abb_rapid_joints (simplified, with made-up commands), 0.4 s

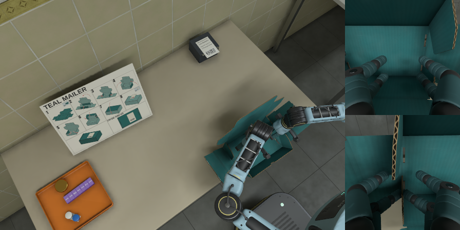R joints 59 37 -67 108 61 -97 -24, 463 -122 48, 13 0 -99, 5 100 0, 46, tips 18 -31 131, 19 31 131, -19 7 125, -19 -7 125. L joints 75 24 -78 94 77 -96 -25, 469 50 82, 1 -1 -100, 5 100 0, 56, tips 19 36 131, 19 -36 131, -19 -36 131, -19 36 131. Torso joints 629. Base. Camera 344 538 1331, 33 -23 -92, -58 -81 -1
T_ROB_R: MoveAbsJ [59.3,37.1,-67.4,108.0,60.9,-96.6,-24.2], v10, fine, tool0;
T_ROB_R: g_MoveTo 46.1;
T_ROB_R: Set_thumb [18.5,-31.2,130.9];
T_ROB_R: Set_index [18.6,31.1,130.9];
T_ROB_R: Set_middle [-18.6,6.7,124.7];
T_ROB_R: Set_ring [-18.6,-7.0,125.3];
T_ROB_L: MoveAbsJ [75.4,23.9,-78.3,93.8,76.6,-95.9,-24.9], v10, fine, tool0;
T_ROB_L: g_MoveTo 55.7;
T_ROB_L: Set_thumb [18.8,36.2,131.0];
T_ROB_L: Set_index [18.6,-35.7,131.0];
T_ROB_L: Set_middle [-18.6,-35.9,131.0];
T_ROB_L: Set_ring [-18.6,36.0,131.0];
Set_torso [628.7];
Set_base [0.0,0.0,0.0];

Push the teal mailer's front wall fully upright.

T_ROB_R: MoveAbsJ [59.4,37.0,-67.3,107.6,61.2,-96.8,-24.5], v10, fine, tool0;
T_ROB_R: g_MoveTo 46.6;
T_ROB_R: Set_thumb [18.5,-31.4,131.0];
T_ROB_R: Set_index [18.6,31.6,131.1];
T_ROB_R: Set_middle [-18.6,-5.4,118.3];
T_ROB_R: Set_ring [-18.6,5.5,118.6];
T_ROB_L: MoveAbsJ [74.8,28.1,-76.8,112.0,77.4,-94.7,-10.5], v200, fine, tool0;
T_ROB_L: g_MoveTo 57.8;
T_ROB_L: Set_thumb [18.8,36.2,131.1];
T_ROB_L: Set_index [18.6,-36.9,131.0];
T_ROB_L: Set_middle [-18.6,-36.5,131.0];
T_ROB_L: Set_ring [-18.6,36.5,131.0];
Set_base [0.0,0.1,0.0];
